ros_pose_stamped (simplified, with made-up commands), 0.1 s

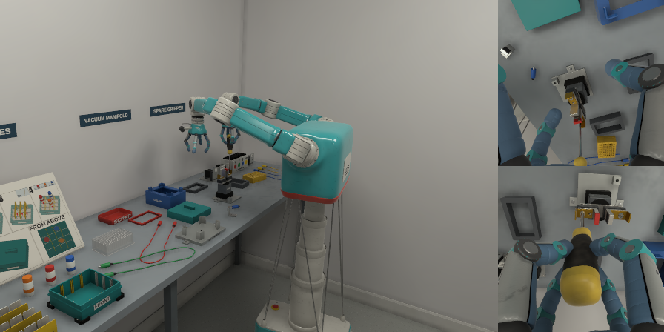R 469 -27 1142, -2 -1 -100, 75 66 -2, 26, tips 0 -19 122, 20 0 122, 0 20 122, -19 0 122. L 553 156 1128, 0 1 -100, 94 35 0, 64, tips 0 39 123, 96 0 109, 0 -39 123, -96 0 109. Base. Camera -329 1670 1549, 36 -89 -27, -92 -39 4
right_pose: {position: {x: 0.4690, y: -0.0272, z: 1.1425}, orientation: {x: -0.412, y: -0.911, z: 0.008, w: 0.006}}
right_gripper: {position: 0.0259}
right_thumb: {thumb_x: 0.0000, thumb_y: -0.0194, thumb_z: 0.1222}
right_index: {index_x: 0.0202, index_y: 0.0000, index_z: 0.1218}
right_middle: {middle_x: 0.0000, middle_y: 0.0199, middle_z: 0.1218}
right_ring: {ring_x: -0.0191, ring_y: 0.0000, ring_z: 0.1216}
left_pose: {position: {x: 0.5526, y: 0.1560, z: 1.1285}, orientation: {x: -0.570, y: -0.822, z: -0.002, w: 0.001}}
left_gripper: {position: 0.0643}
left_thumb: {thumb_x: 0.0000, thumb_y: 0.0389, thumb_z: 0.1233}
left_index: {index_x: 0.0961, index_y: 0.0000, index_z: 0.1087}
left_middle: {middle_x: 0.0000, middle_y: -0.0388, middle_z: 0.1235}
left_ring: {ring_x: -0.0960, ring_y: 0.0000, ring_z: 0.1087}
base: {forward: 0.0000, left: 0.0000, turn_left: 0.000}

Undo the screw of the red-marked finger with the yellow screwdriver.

right_pose: {position: {x: 0.4691, y: -0.0270, z: 1.1380}, orientation: {x: -0.428, y: -0.904, z: 0.008, w: 0.006}}
right_gripper: {position: 0.0114}
right_thumb: {thumb_x: 0.0000, thumb_y: 0.0108, thumb_z: 0.1009}
right_index: {index_x: -0.0198, index_y: 0.0000, index_z: 0.0897}
right_middle: {middle_x: 0.0010, middle_y: -0.0200, middle_z: 0.0880}
right_ring: {ring_x: 0.0189, ring_y: 0.0000, ring_z: 0.0926}
left_pose: {position: {x: 0.5532, y: 0.1560, z: 1.1282}, orientation: {x: -0.570, y: -0.822, z: -0.002, w: 0.002}}
left_gripper: {position: 0.0642}
left_thumb: {thumb_x: 0.0000, thumb_y: 0.0386, thumb_z: 0.1232}
left_index: {index_x: 0.0954, index_y: 0.0000, index_z: 0.1096}
left_middle: {middle_x: 0.0000, middle_y: -0.0391, middle_z: 0.1235}
left_ring: {ring_x: -0.0958, ring_y: 0.0000, ring_z: 0.1094}
